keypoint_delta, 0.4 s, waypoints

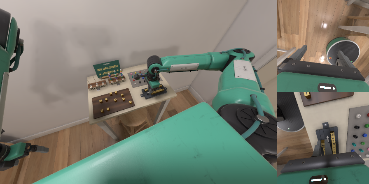R 80 495 382, 0 100 0, -34 0 94, 13. L -503 526 16, 0 100 0, 91 0 41, 110. Base. Head -24 53. Camera 560, 0 80 60, 100 0 0

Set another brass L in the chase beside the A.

R498502500498500511507500487 L500500500500500500500500500 B500500500
